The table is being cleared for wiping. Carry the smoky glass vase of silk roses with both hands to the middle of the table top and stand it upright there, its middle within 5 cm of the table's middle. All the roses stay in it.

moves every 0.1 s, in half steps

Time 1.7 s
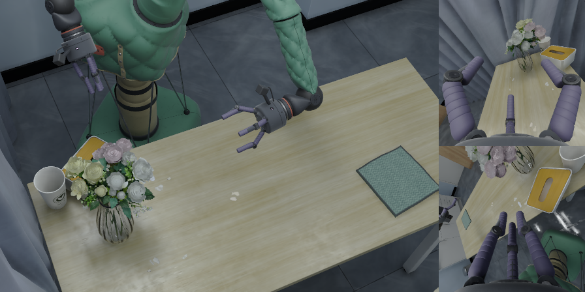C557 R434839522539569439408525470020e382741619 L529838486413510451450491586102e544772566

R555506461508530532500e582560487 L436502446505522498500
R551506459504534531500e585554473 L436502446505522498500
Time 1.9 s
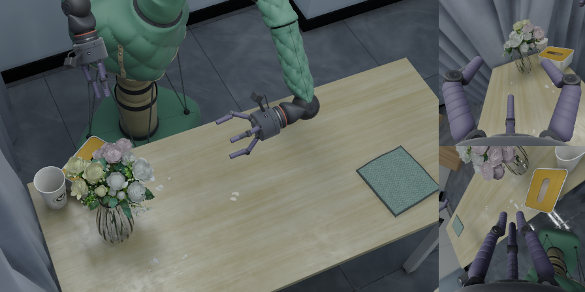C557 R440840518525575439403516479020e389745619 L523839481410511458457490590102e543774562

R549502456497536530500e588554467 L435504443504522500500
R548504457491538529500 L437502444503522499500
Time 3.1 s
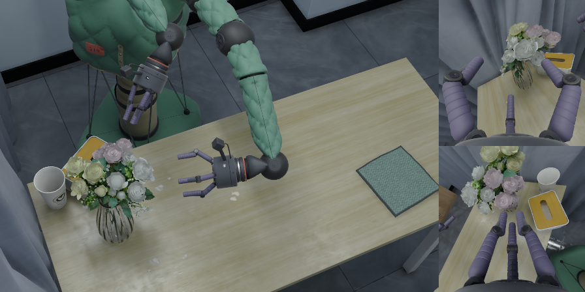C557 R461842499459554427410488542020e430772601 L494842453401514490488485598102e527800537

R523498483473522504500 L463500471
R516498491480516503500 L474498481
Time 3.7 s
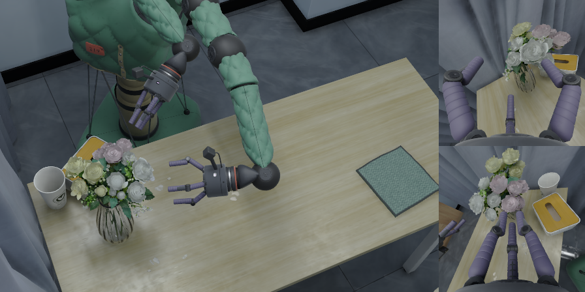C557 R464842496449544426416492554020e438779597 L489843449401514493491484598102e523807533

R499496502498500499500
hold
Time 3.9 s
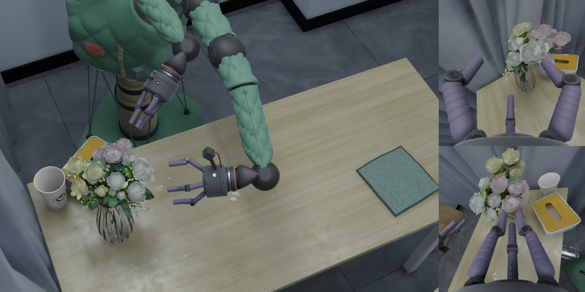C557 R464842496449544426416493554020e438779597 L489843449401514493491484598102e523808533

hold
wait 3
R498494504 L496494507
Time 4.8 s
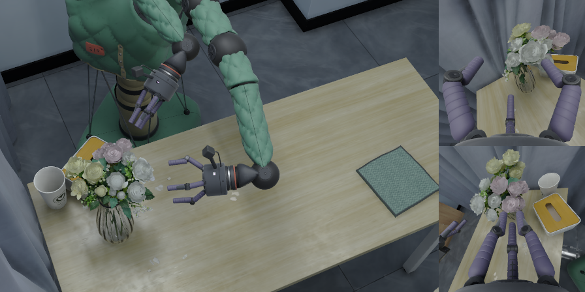C557 R464841496449544426416493554020e438779598 L489842449401514493490484598102e523806533

hold
R498500504 L498498504
R498506504e505516496 L498504504e499520497
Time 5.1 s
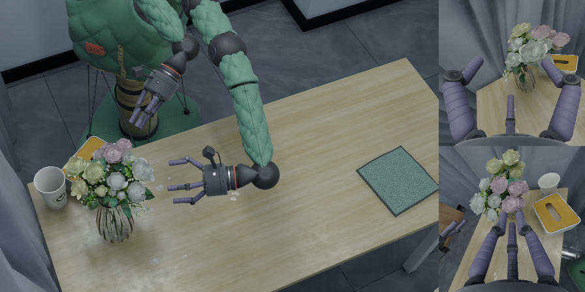C557 R464841496449544426416493554020e438779598 L489842449401514493490484598102e523806534

R498518504e505528496 L498516504e499532497
R498532504e505542496 L497530505e499546497
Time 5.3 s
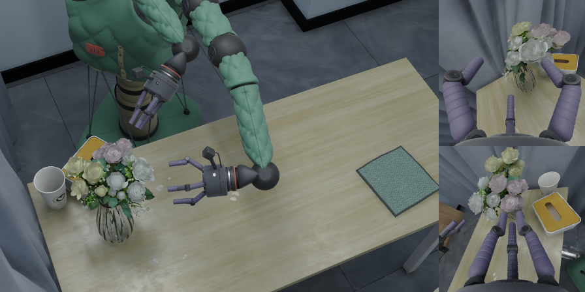C557 R464843496449544426416493554020e438780598 L489844449401514493490484598102e523807533

R499544502e505554496 L497546505e498560499
R499556502e506562494 L498556504e499570497
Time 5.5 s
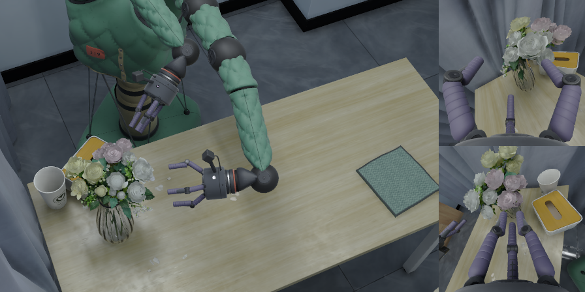C557 R464847496449544426416493554020e438784598 L489848449401514493490484598102e523810533

R498562504e506566494 L498562504e499576497
R498564504e505568496 L498564504e499578497
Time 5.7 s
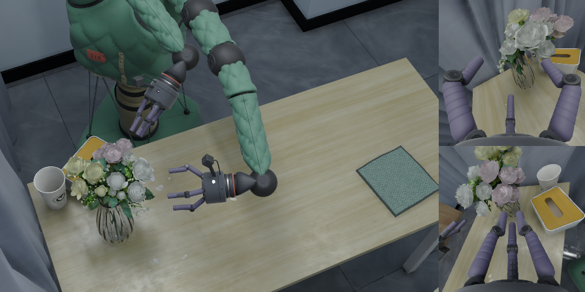C557 R464853496449544426416493554020e438789598 L489854449401514493490484598102e523815533

R498562504e505568496 L498560504e498576499
R498558504e505568496 L497558505e498574499
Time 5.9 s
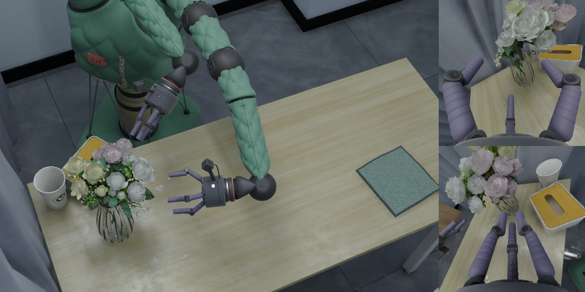C557 R464858496449544426416493554020e438794598 L489859449401514493490484598102e523821533

R499556502e505566496 L497556505e498574499
R499556502e505566496 L497556505e498572499
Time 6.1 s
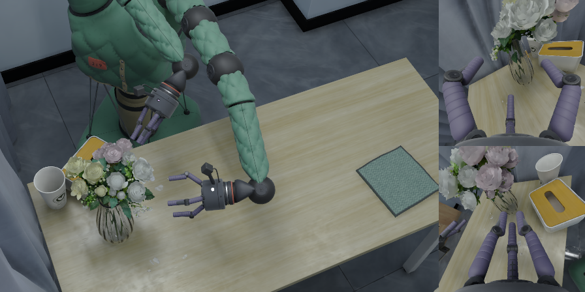C557 R464861496449544426416493554020e438799597 L488862449401514493490484598102e523826533

R499556502e505564496 L498554504e498572499
R498556504e505564496 L498554504e498572499
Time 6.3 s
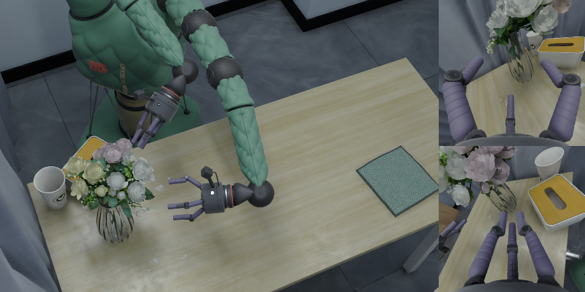C557 R464867496449544426416493554020e438803597 L488868449401514493490484598102e523830533

R498556504e502564496 L498556504e498572499
R498558504e504566497 L498558504e498574499
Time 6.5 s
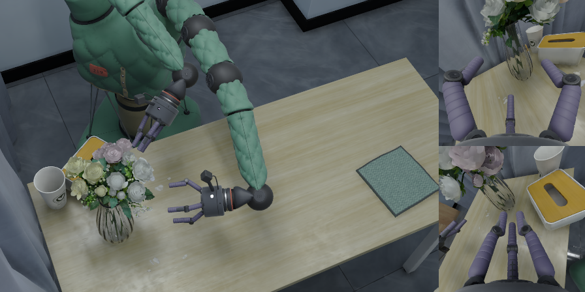C557 R464872496449544426416493554020e438808597 L488873449401514493490484598102e523835533

R498552504e504562497 L498552504e498568499
R499550502e505560496 L498550504e498564499
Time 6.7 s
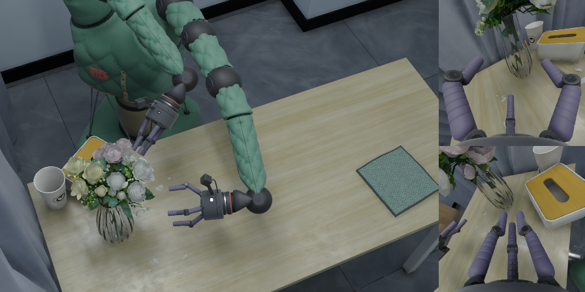C557 R464877496449544426416493554020e438813597 L488878449401514493490484598102e523840533

R499548502e505556496 L500546504e500560500
R498548504e503556495 L500546504e498562499
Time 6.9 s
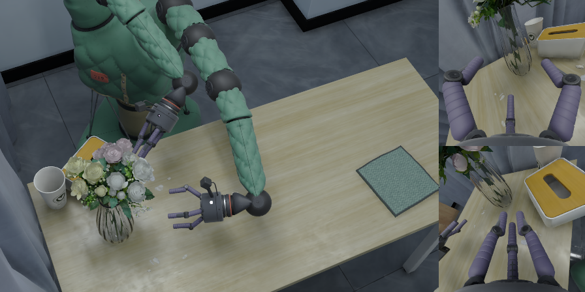C557 R464879496449544426416493554020e438817597 L488880449401514493490484598102e523844533

R498548504e502556496 L498546504e498562499
R498548504e502558496 L498546504e498564499
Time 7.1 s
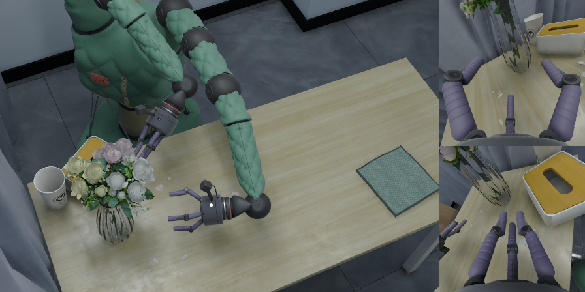C557 R464885496449544426416493554020e438821597 L489885449401514493490484598102e523848533

R499546502e502558496 L497544505e498562499
R499538502e501552498 L498538504e500556500
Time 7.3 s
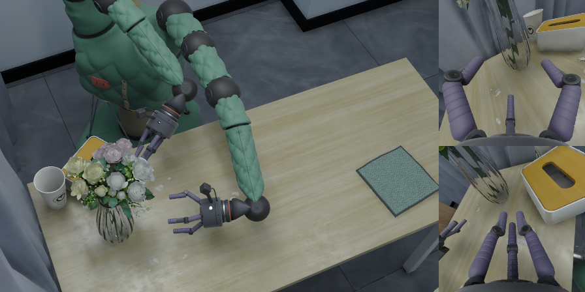C557 R464888496449544426416493554020e438825598 L488889449401514493490484598102e523852533

R499524502e502538496 L498524504e498542499
hold
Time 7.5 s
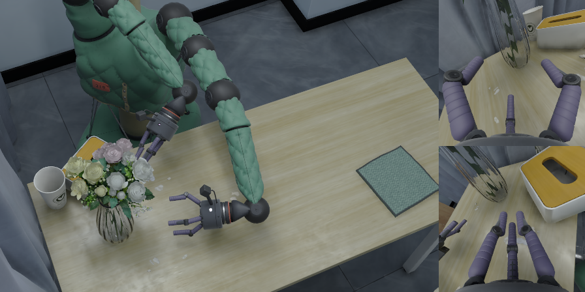C557 R464891496449544426416493554020e438829598 L488892449401514493490484598102e523855533

hold
hold
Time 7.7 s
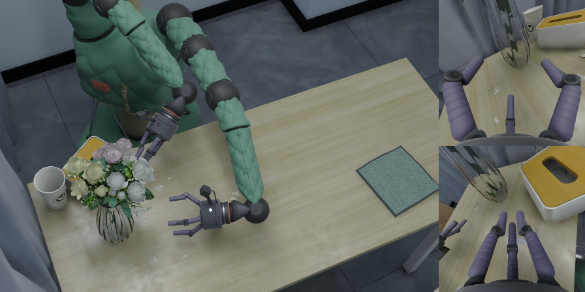C557 R464891496449544426416493554020e438829598 L488892449401514493490484598102e523856533

hold
hold
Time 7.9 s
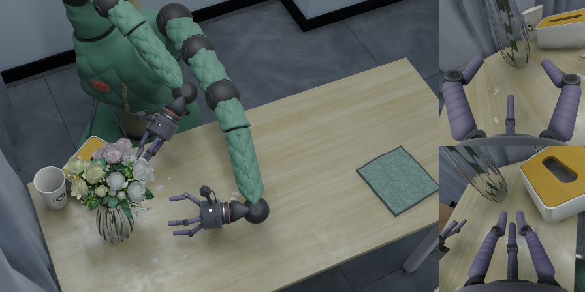C557 R464891496449544426416493554020e438829598 L488892449401514493490484598102e523856533

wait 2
R491498495 L494498503
R482498486 L486498501
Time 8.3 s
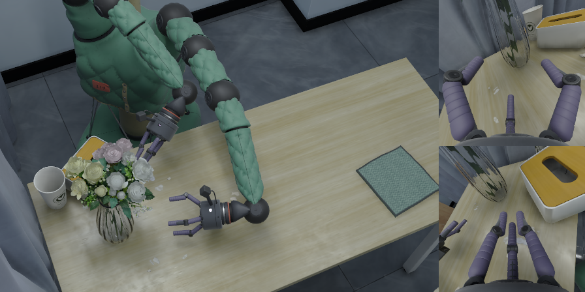C557 R464891496449544426416493554020e438829598 L488892449401514493490484598102e523856533

R466502466 L469502499
R450504449503500499500 L454504496
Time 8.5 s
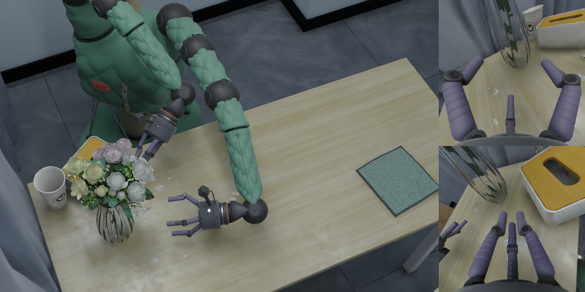C557 R462891494449544426416493554020e437830597 L487892449401514493491484598102e522856533

R434506429 L442508494500502500500
R424508417504500497500 L431508493500504500500
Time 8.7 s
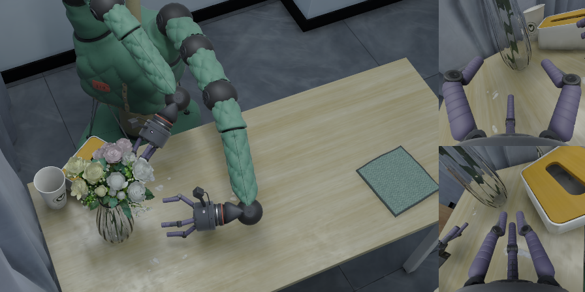C557 R458892489449545426416493554020e434830594 L483893448401514493491484598102e521855533

R416510410504500497500 L426508495
R416508407505500496500 L423510495498504499500
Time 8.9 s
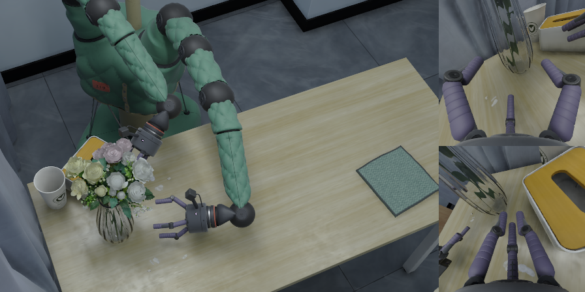C557 R451893482449546427416493554020e431832590 L477894447401514494492484598102e518855531

R417508408 L424508498
R423506411504498497500 L428508498
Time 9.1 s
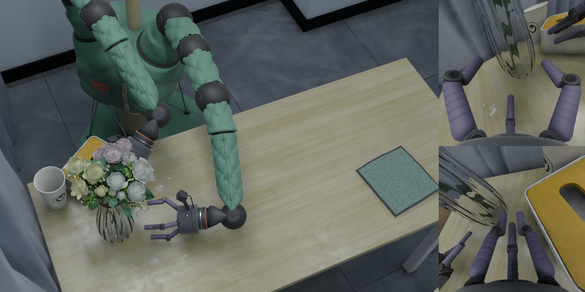C557 R445894474450548428416493554020e428834585 L471895447401514495493485599102e515855531

R434506420 L435506499500502500500
R444504427 L444504499
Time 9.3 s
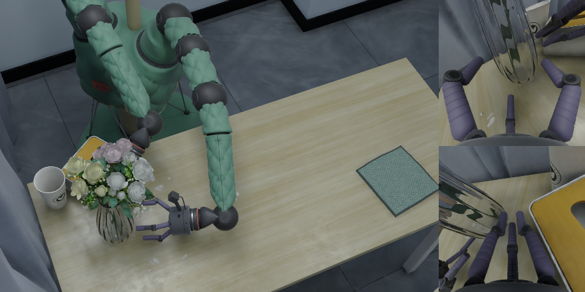C557 R439895467450549428416493554020e426836581 L466896447401514495493485599102e513854530

R457502441 L453502502
R466500453 L462500503
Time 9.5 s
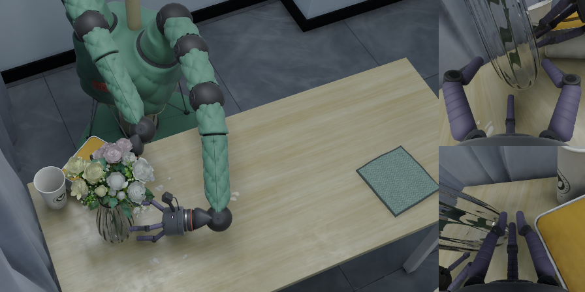C557 R435895462450549428416492553020e424838578 L462897446401514496494484599102e511854530

R484498466 L470498505
R501498478 L477498506
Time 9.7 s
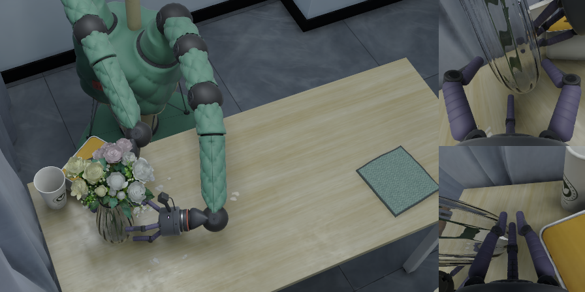C557 R433896458450549428416492553020e424840576 L459897446401514496494485599102e510854529

R513498484 L480498508
R518498487 L483498507
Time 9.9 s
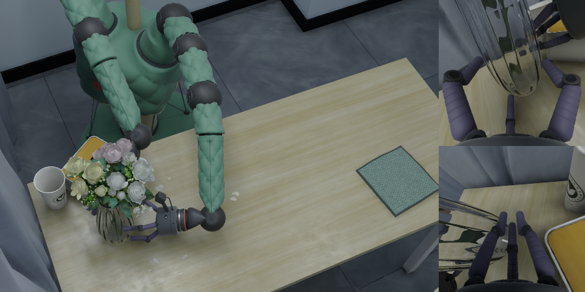C557 R433896457450549428416492553020e425841575 L458897447401514496494485599102e510853529

R519496490 L484498509
R522496489 L481498510
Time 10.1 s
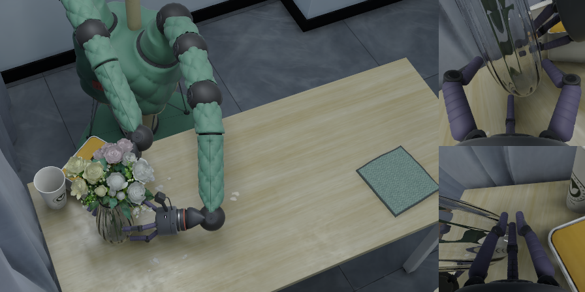C557 R434896456450549429416493554019e426842575 L458897446401514495493484598102e510852530

R521492491 L480492512
R520484492 L479484514
